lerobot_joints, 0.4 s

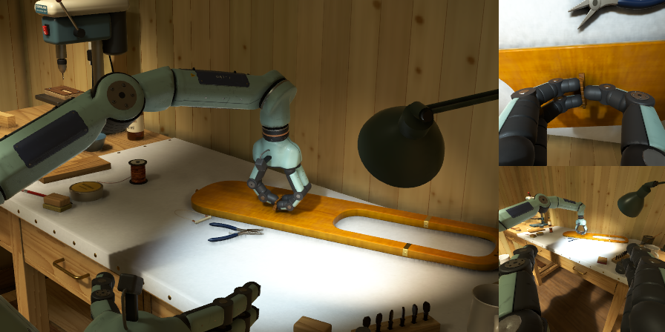R joints 12 16 -5 122 44 91 -76, 508 -109 238, 19 98 -8, 98 -19 -4, 152, tips 0 -92 177, 15 90 178, -15 90 178. L joints 37 49 15 41 -62 88 -77, 660 700 35, 8 15 -99, -90 44 0, 2, tips 0 14 158, 15 -11 159, -15 -9 160. Torso joints 447. Camera 604 -884 664, -1 95 -32, 100 1 1
{"right_j1.pos": 12.4, "right_j2.pos": 16.4, "right_j3.pos": -4.9, "right_j4.pos": 122.4, "right_j5.pos": 43.9, "right_j6.pos": 91.0, "right_j7.pos": -76.5, "right_grip.pos": 100, "right_thumb_x.pos": 0.0, "right_thumb_y.pos": -91.8, "right_thumb_z.pos": 176.7, "right_index_x.pos": 15.2, "right_index_y.pos": 90.1, "right_index_z.pos": 178.2, "right_middle_x.pos": -15.2, "right_middle_y.pos": 90.1, "right_middle_z.pos": 178.2, "left_j1.pos": 37.3, "left_j2.pos": 49.4, "left_j3.pos": 15.5, "left_j4.pos": 41.1, "left_j5.pos": -61.6, "left_j6.pos": 87.8, "left_j7.pos": -76.5, "left_grip.pos": 1, "left_thumb_x.pos": 0.0, "left_thumb_y.pos": 14.1, "left_thumb_z.pos": 158.3, "left_index_x.pos": 15.2, "left_index_y.pos": -10.7, "left_index_z.pos": 159.5, "left_middle_x.pos": -15.2, "left_middle_y.pos": -9.3, "left_middle_z.pos": 159.9, "t1.pos": 446.8}

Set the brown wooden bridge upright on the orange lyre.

{"right_j1.pos": 12.4, "right_j2.pos": 16.4, "right_j3.pos": -4.9, "right_j4.pos": 122.4, "right_j5.pos": 43.9, "right_j6.pos": 91.0, "right_j7.pos": -76.5, "right_grip.pos": 100, "right_thumb_x.pos": 0.0, "right_thumb_y.pos": -91.7, "right_thumb_z.pos": 176.7, "right_index_x.pos": 15.2, "right_index_y.pos": 90.1, "right_index_z.pos": 178.2, "right_middle_x.pos": -15.2, "right_middle_y.pos": 90.1, "right_middle_z.pos": 178.2, "left_j1.pos": 37.8, "left_j2.pos": 49.7, "left_j3.pos": 15.6, "left_j4.pos": 42.4, "left_j5.pos": -61.3, "left_j6.pos": 85.9, "left_j7.pos": -75.2, "left_grip.pos": 0, "left_thumb_x.pos": 0.0, "left_thumb_y.pos": 10.2, "left_thumb_z.pos": 156.2, "left_index_x.pos": 15.2, "left_index_y.pos": -7.8, "left_index_z.pos": 158.4, "left_middle_x.pos": -15.2, "left_middle_y.pos": -5.7, "left_middle_z.pos": 157.9, "t1.pos": 446.8}
